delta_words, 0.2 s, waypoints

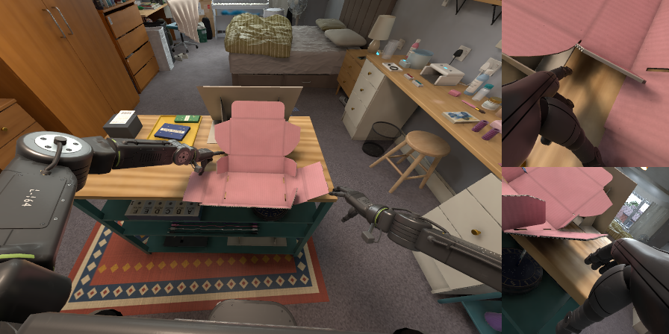R 294 551 302, -23 93 30, -27 -36 90, 81, tips 13 -7 104, 18 86 105, 3 86 105, -10 87 102, -23 86 87. L -174 590 512, 3 100 7, -57 7 -82, 78, tips 4 13 100, 22 -121 81, 5 -34 54, -8 -31 50, -15 -24 57. Base. Camera 1401, 0 76 65, 100 0 0

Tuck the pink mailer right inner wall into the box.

R left 16 down 21 away 2 cw 2t500500501i500500500m500501500r500500500l500500500 L down 6 near 1 tipright 1 close 15t510496503i500500500m500501501r500500500l500498496 B500500500
